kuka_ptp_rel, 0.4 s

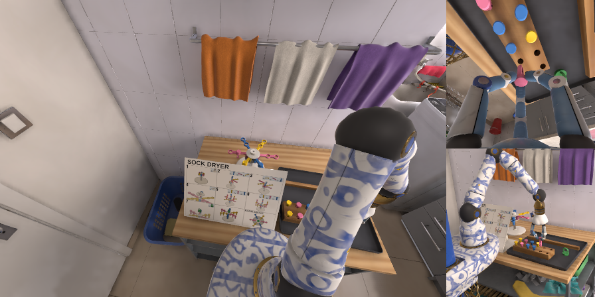R joints 5 31 -47 123 35 41 -16, 329 -265 134, 0 0 -100, 50 -87 0, 19, tips 0 -17 146, 15 8 146, -15 9 146. Torso joints 594. Base. Camera 18 164 797, 66 11 -74, 17 -99 0

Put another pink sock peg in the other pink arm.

PTP_REL {A1 -10.69, A2 -0.89, A3 -3.17, A4 -0.75, A5 -0.94, A6 2.37, A7 8.46}
GRIP(3.8)
